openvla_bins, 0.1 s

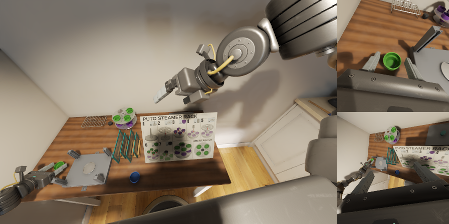R 16 -39 358, -56 31 77, 80 -2 60, 110. L -634 309 644, 6 -20 98, 100 5 -5, 68. Base. Camera 1537, 0 -68 -73

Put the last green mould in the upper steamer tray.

128 128 128 128 128 128 255 128 128 128 128 128 128 107 128 128 128
